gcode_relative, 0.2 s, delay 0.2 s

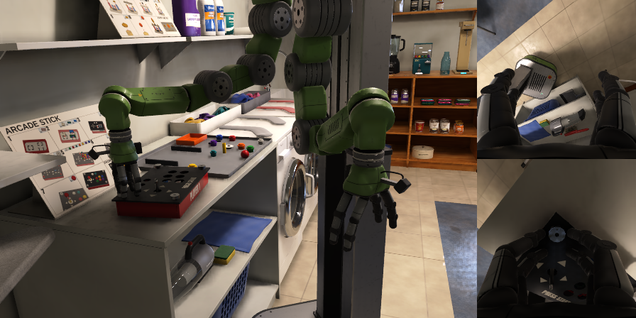R 586 10 72, 0 0 -100, 28 -96 0, 33, tips 19 -24 147, 18 25 147, -18 23 146, -18 -24 146. L 86 440 75, 0 0 -100, 92 39 0, 126, tips 18 74 147, 18 -74 147, -18 -74 147, -18 74 147. Base. Camera 498 1123 477, -20 -93 -29, -97 23 -5

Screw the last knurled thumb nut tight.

T1 G91 G1 X0.5 Y-1.0 Z-0.6 A0.0 B-0.2 C1.6 S32.6
